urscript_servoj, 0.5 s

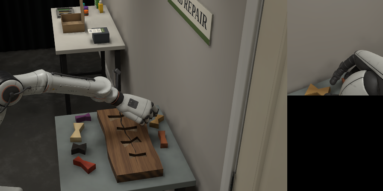R joints -46 28 88 -61 30 113, 653 545 88, 21 59 -78, 94 -34 0, 9, tips 29 45 177, 30 92 177, 8 57 91, -14 54 83, -30 53 77. Torso joints 387. Base. Camera 753 -1006 1090, -7 86 -50, 100 8 1
servoj([-0.8057, 0.4830, 1.5338, -1.0631, 0.5230, 1.9734])
rq_move(239)
set_thumb([0.029, 0.045, 0.177])
set_index([0.030, 0.092, 0.177])
set_middle([0.008, 0.057, 0.091])
set_ring([-0.014, 0.054, 0.083])
set_little([-0.030, 0.053, 0.077])
set_torso([0.387])
set_base([0.000, 0.000, 0.0000])

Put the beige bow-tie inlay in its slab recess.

servoj([-0.8095, 0.5135, 1.4916, -1.0492, 0.5423, 1.9422])
rq_move(233)
set_thumb([0.029, 0.044, 0.177])
set_index([0.030, 0.097, 0.178])
set_middle([0.008, 0.056, 0.091])
set_ring([-0.014, 0.053, 0.083])
set_little([-0.029, 0.053, 0.078])
